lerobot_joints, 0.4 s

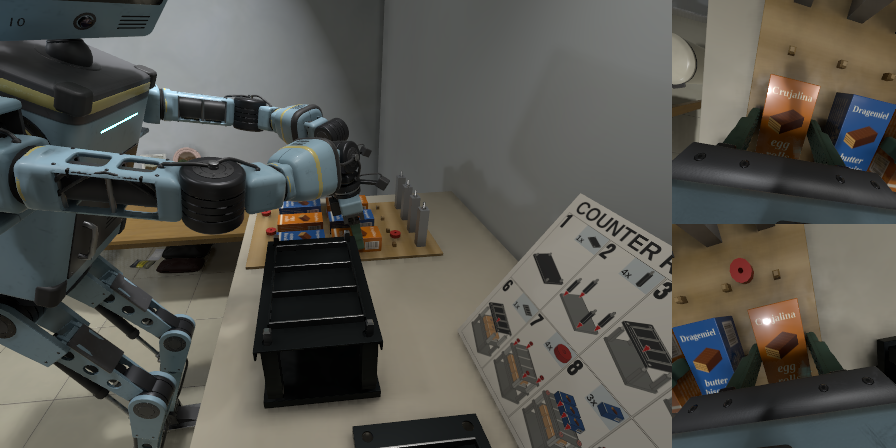R joints 104 5 -84 56 69 -80 51, 647 -33 858, 20 1 -98, 1 -100 -1, 61. L joints 102 23 -83 70 69 -80 47, 647 158 858, 20 1 -98, 1 -100 0, 66. Torso joints 417. Base. Camera 536 -776 1307, 7 87 -48, 100 -9 -2
{"right_j1.pos": 103.5, "right_j2.pos": 5.4, "right_j3.pos": -84.0, "right_j4.pos": 56.2, "right_j5.pos": 68.7, "right_j6.pos": -79.5, "right_j7.pos": 51.1, "right_grip.pos": 56, "left_j1.pos": 102.4, "left_j2.pos": 23.3, "left_j3.pos": -82.8, "left_j4.pos": 69.8, "left_j5.pos": 69.3, "left_j6.pos": -79.7, "left_j7.pos": 47.4, "left_grip.pos": 60, "t1.pos": 417.0, "forward.pos": 0.0, "left.pos": 0.0, "turn_left.pos": 0.0}

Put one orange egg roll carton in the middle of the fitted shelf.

{"right_j1.pos": 104.3, "right_j2.pos": 5.7, "right_j3.pos": -83.5, "right_j4.pos": 57.1, "right_j5.pos": 69.0, "right_j6.pos": -80.6, "right_j7.pos": 51.5, "right_grip.pos": 48, "left_j1.pos": 103.0, "left_j2.pos": 23.5, "left_j3.pos": -82.4, "left_j4.pos": 70.4, "left_j5.pos": 69.6, "left_j6.pos": -80.7, "left_j7.pos": 47.6, "left_grip.pos": 48, "t1.pos": 417.0, "forward.pos": -0.1, "left.pos": -0.1, "turn_left.pos": 0.0}
